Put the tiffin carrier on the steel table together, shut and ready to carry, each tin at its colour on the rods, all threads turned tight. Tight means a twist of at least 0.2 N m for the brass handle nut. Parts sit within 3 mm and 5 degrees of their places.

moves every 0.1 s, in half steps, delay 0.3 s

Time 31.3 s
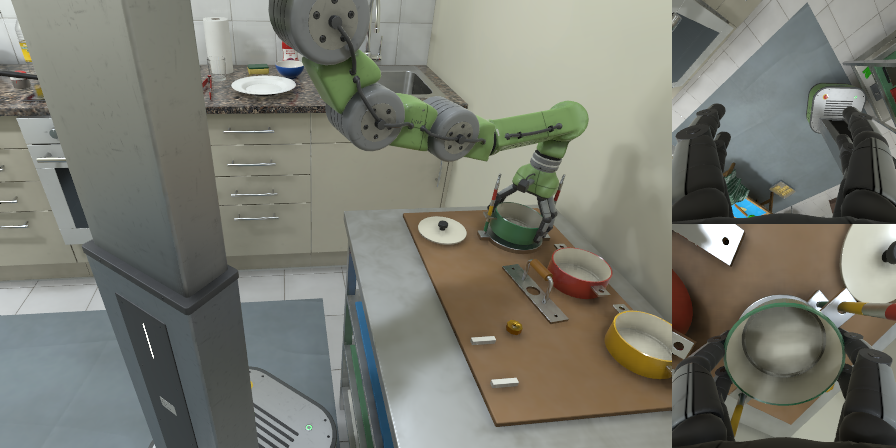C534 R613642471487599499427491568104t519440648i518560648m482561648r482440648e552574440 L387608557500600500584500446126t518574647i518426647m482426647r482574647e407573488

R496506498501498490500t499516502i502472501m502470501r502529502
R498504498501498488500i502473501m502471501r502528502
R498502498501498488500t499515502i502474502m502471502r502528502
R498502500501500492500t499516502i502474502m502471502r502528502
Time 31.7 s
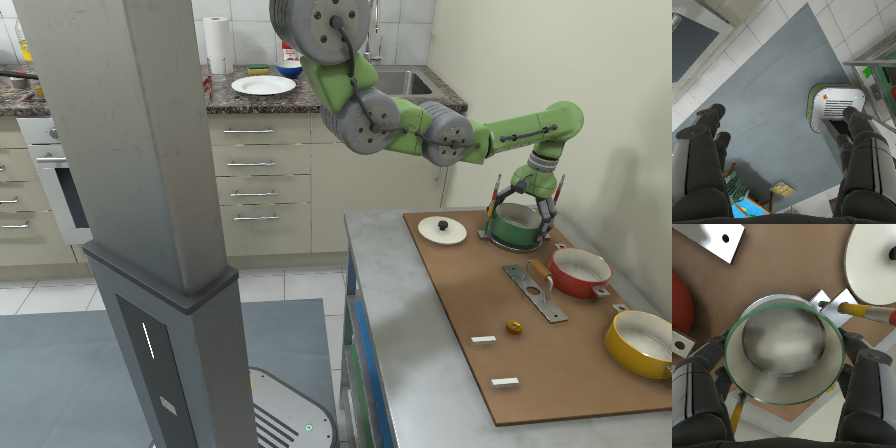C534 R613643470492600500426494567104t518440648i518560648m482561648r482440648e549576439 L387608557500600500584500446126t518574647i518426647m482426647r482574647e407573488

R498502500500500496500i502473501m502471501r502529501
Rt499517502i502472501m502470501r502530501
R498502498t499518502i502471501m502469501r502531501
Ri502471501m502469501r502531501
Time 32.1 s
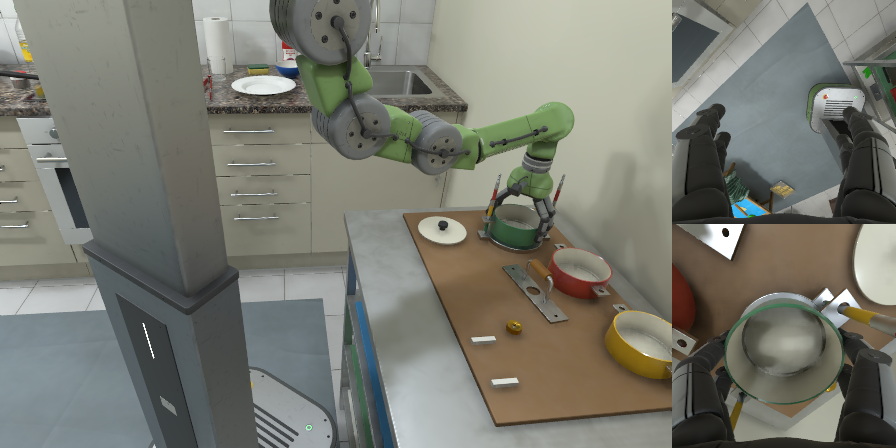C534 R613643471499600500426499567104t518440648i518560648m482561648r482440648e544580437 L387608557500600500584500446126t518574647i518426647m482426647r482574647e407573488

Ri502471501m502469501r502531501
Ri502471501m502469501r502531501
Ri502471501m502469501r502531501
Ri502472501m502469501r502531501
Ri502472501m502469501r502531501
Ri502471501m502469501r502531501
Rt499509502i501486502m501484502r501516502
Rt500501500i500500501m500500501r500500501
Rt500499500i500501500m500501500r500499500
Rt500499500i500501500m500501500r500499500
Rt500498500i500501500m500501500r500499500
Rt500498500i500502500m500502500r500498500
R500488500t500491500i500509500m500509500r500491500
R500464498t500491500i500510499m500509499r500490499
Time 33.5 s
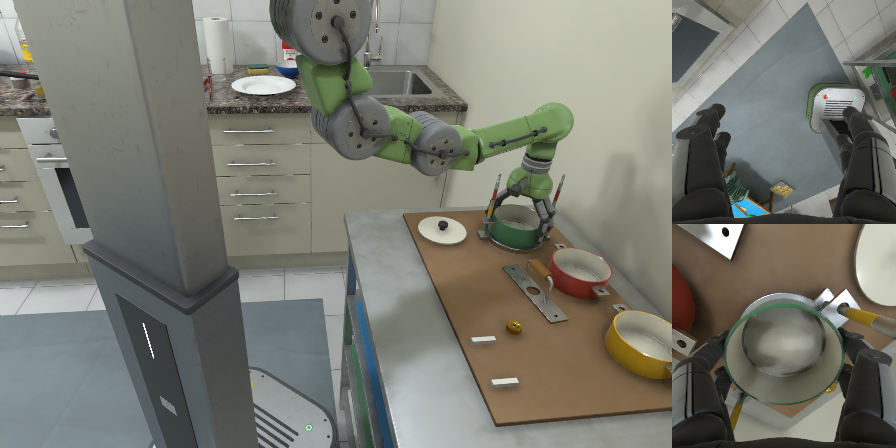C534 R613643470499600500426499567109t519437648i518562648m482563648r482437648e544580437 L387608557500600500584500446126t518574647i518426647m482426647r482574647e407573488

R505448492t500492499m500507499
R514442481i500503499
R530452463i500502499
R550468440498498500500
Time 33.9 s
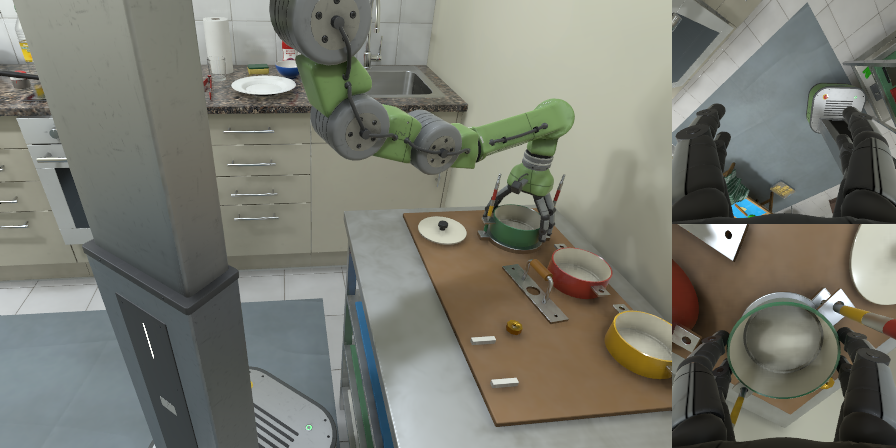C534 R613638470499600500426499567126t519428647i518571648m482572647r482428647e544578437 L387608557500600500584500446126t518574647i518426647m482426647r482574647e407573488

R566482420498498498500
R571488406498498498500
R566490394498496496500
R555492385498496496500
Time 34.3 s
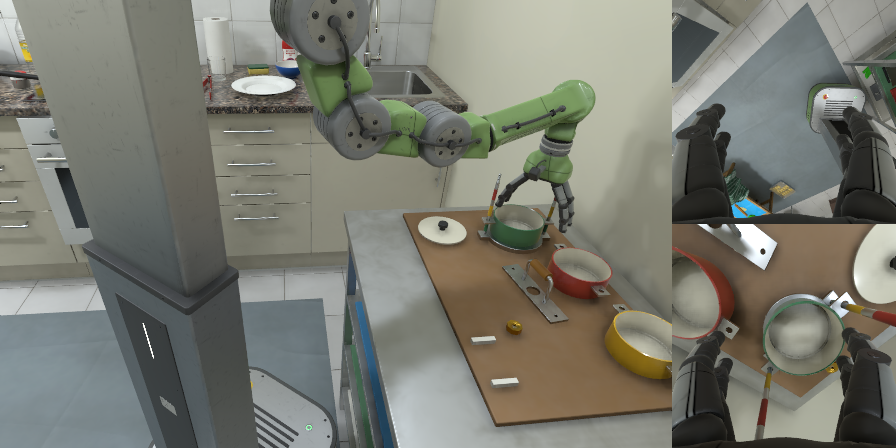C534 R619630463500600500425500566126t519426647i518574647m482573647r482427647e548574435 L387608557500600500584500446126t518574647i518426647m482426647r482574647e407573488

R539496377496496496500
R529496376497496494500
R520500373
R514502373496496496500
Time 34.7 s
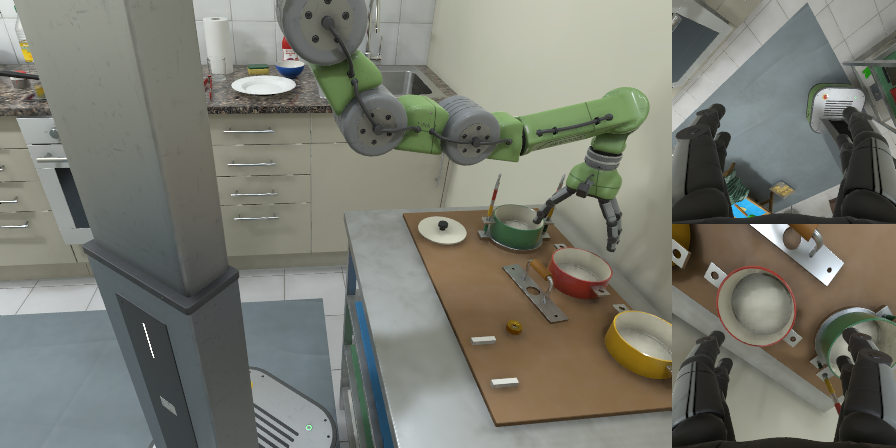C534 R633628441501600499424502565126t519426647i518574647m482573647r482427647e557569427 L387608557500600500584500446126t518574647i518426647m482426647r482574647e407573488

R508504370496496496500
R504504372496496496500e499496446
R503502378496496496500e503492448
R504502388496496496500e502490452
